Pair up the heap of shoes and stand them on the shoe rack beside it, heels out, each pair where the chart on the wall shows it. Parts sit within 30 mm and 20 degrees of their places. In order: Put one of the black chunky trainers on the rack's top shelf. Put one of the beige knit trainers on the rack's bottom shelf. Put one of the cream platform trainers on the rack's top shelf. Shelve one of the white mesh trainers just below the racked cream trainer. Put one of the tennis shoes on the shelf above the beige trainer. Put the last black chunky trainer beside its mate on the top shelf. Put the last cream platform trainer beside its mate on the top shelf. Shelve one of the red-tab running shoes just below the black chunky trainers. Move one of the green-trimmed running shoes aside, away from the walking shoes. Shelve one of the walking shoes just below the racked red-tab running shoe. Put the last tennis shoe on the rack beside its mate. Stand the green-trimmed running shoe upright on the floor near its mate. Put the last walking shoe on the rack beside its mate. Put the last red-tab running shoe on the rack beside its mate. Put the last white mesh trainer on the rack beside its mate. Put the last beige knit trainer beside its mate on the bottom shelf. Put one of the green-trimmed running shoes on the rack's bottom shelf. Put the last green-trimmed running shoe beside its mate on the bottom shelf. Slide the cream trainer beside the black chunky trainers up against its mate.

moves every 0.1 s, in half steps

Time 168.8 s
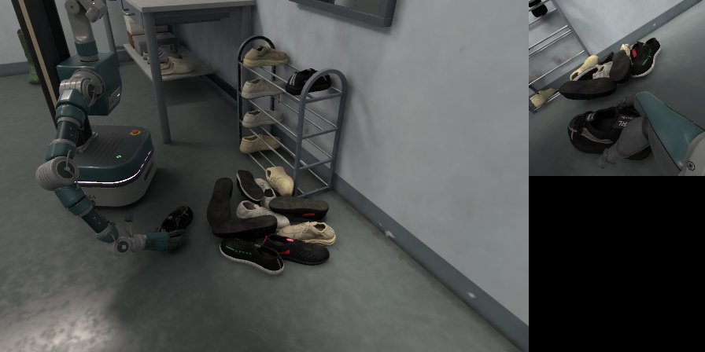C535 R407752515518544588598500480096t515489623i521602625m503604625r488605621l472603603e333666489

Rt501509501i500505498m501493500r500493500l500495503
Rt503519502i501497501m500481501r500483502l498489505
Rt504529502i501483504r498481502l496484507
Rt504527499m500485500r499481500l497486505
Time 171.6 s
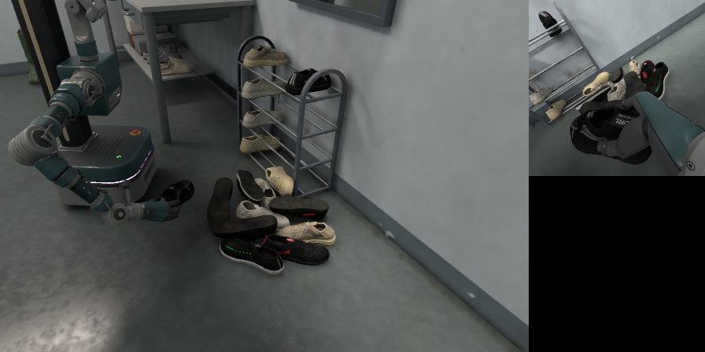C535 R411717519518544588598500480058t524508626i521580629m502582627r485581623l466586610e329634480

R533386548507508505500
R538384554508510507500
R540388555509514508500
R543390560513516510500
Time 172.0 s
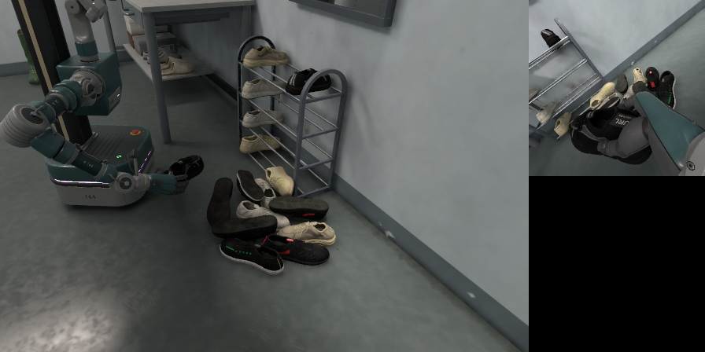C535 R420691531524541588595507471058t524508626i521580629m502582627r485581623l466586610e328618480

R545392562512516511500
R546392563512516511500
R547394565512516511500
R548396569510514512500
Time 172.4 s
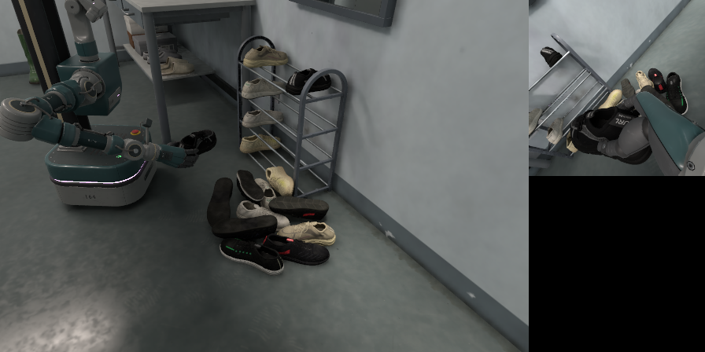C535 R430669545531536588590519461058t524508626i521580629m502582627r485581623l466586610e326614481

R551398572509514511500
R551400572505514509500
R553400572502514509500
R555402574498516507500
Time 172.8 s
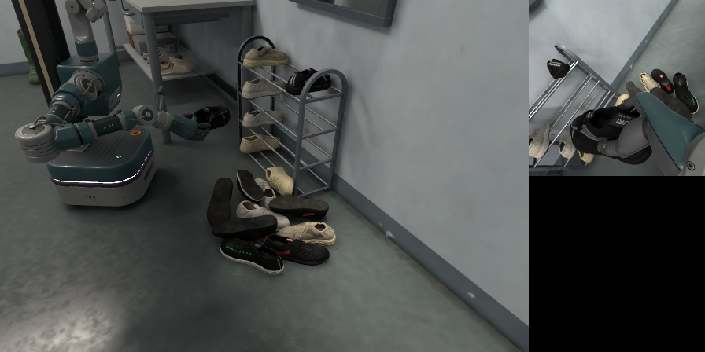C535 R441648560536536586584527453058t524508626i521580629m502582627r485581623l466586610e334632480

R554402577495518504500e653616549
R557404577490520498500
R559406579487522493500
R560410580484526490500
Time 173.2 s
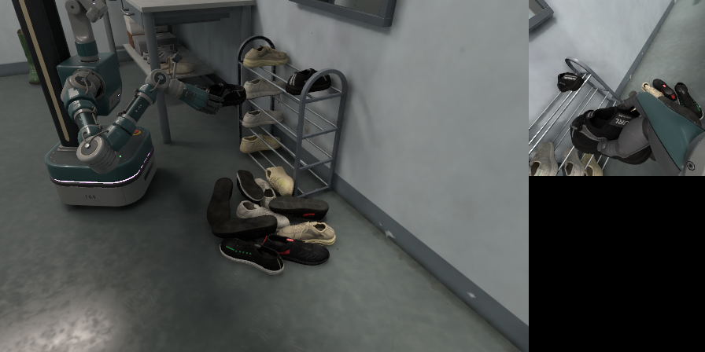C535 R453629575549542576576521439058t524508626i521580629m502582627r485581623l466586610e369649493

R561412582483530485500
R564416582482532478500
R567422582481534474500e607446614
R569436583486532473500e585448611
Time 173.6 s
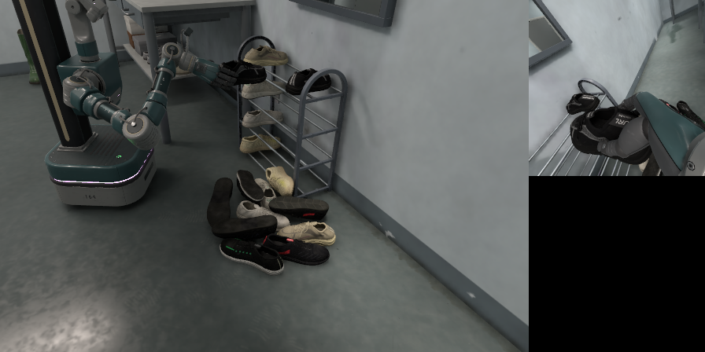C535 R468612592571542557562502422058t524508626i521580629m502582627r485581623l466586610e397641517

R569454583489528473500e564462605
R565490571493518482500e542482584
R556516553495508491500e524502558
R536522525e509514527
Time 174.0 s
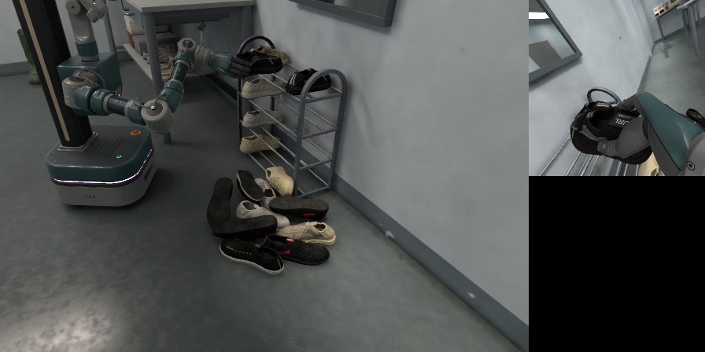C535 R481610605580537548553493416058t524508626i521580629m502582627r485581623l466586610e408636535

R513510507e502508509
R502504499e499504498
hold
hold
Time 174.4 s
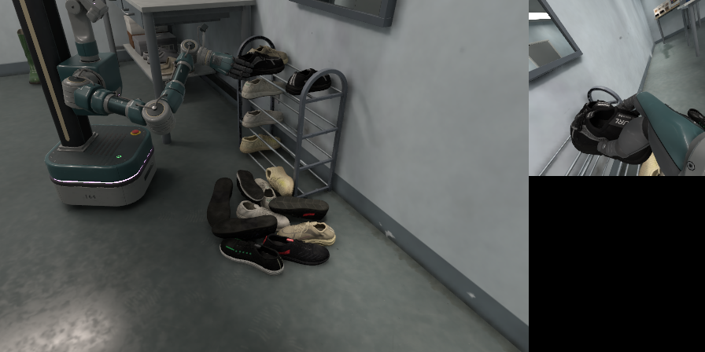C535 R481611605580537547553493416058t524508626i521580629m502582627r485581623l466586610e408636536

hold
R500502500
R501502502
hold
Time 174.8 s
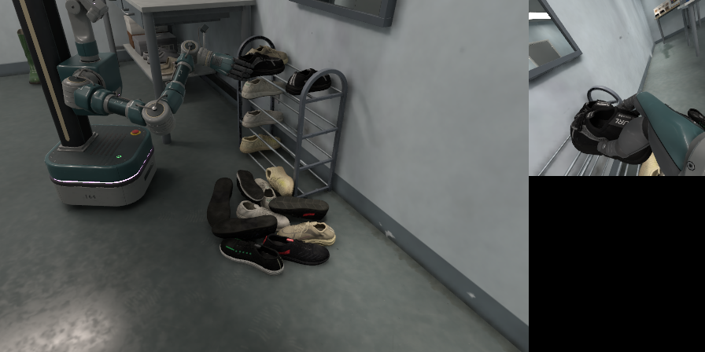C535 R482611605580537547553493416058t524508626i521580629m502582627r485581623l466586610e408637536

hold
R498498501500502497500
hold
R513504510500500497500
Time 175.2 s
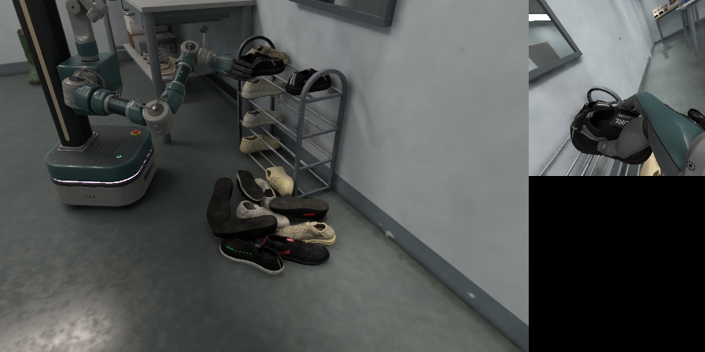C535 R482611605581536547553492415058t524508626i521580629m502582627r485581623l466586610e408637537

R541512529498500494500
R565522545497500493500
R574526551e514500553
R577526548499500496500e514498558
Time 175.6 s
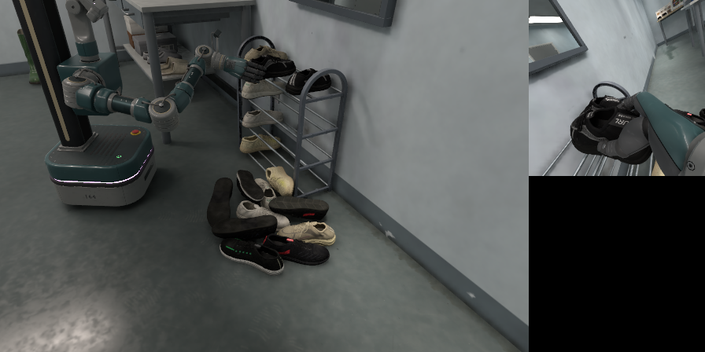C535 R496616613582534546552489415058t524508626i521580629m502582627r485581623l466586610e410638545

R577522548e512496562
R575522548e510494566
R571516543e508488568
R564512538
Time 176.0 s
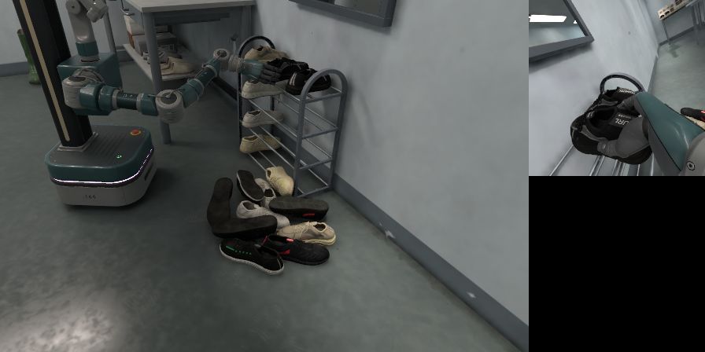C535 R513621622582534546552489415058t524508626i521580629m502582627r485581623l466586610e413636559

R555504533
R544502529500500500500e500478554
R533500522e501470543
R523504515498500501500e499472527
